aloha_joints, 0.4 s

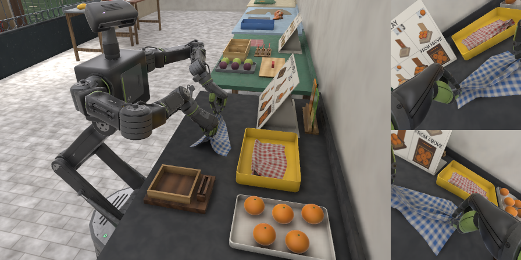R joints 93 29 -99 121 -130 72 -82, 442 -5 69, -1 19 -98, 100 9 0, 0, tips 16 38 124, 17 54 125, 6 44 63, -10 43 56, -22 42 51. L joints 88 63 -90 135 52 -74 87, 423 182 82, 2 -17 -98, -99 -11 0, 0, tips 16 -37 123, 17 -50 123, 7 -45 63, -10 -43 56, -22 -42 51. Torso joints 327. Base. Camera 753 -1001 711, -30 81 -51, 94 34 -2
[1.529, 1.092, -1.575, 2.351, 0.901, -1.297, 1.519, 0.00, 0.016, -0.037, 0.123, 0.017, -0.050, 0.123, 0.007, -0.045, 0.063, -0.010, -0.043, 0.056, -0.022, -0.042, 0.051, 1.632, 0.515, -1.731, 2.104, -2.262, 1.259, -1.428, 0.00, 0.016, 0.038, 0.124, 0.017, 0.054, 0.125, 0.006, 0.044, 0.063, -0.010, 0.043, 0.056, -0.022, 0.042, 0.051, 0.327, 0.000, 0.000, 0.000]

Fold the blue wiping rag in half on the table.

[1.624, 1.086, -1.496, 2.348, 1.062, -1.379, 1.467, 0.00, 0.017, -0.051, 0.118, 0.019, -0.040, 0.119, 0.007, -0.044, 0.063, -0.010, -0.043, 0.056, -0.021, -0.042, 0.051, 1.743, 0.515, -1.647, 2.097, -2.095, 1.316, -1.494, 0.00, 0.016, 0.044, 0.122, 0.018, 0.048, 0.123, 0.006, 0.044, 0.064, -0.010, 0.043, 0.056, -0.022, 0.042, 0.051, 0.327, 0.000, 0.000, 0.000]
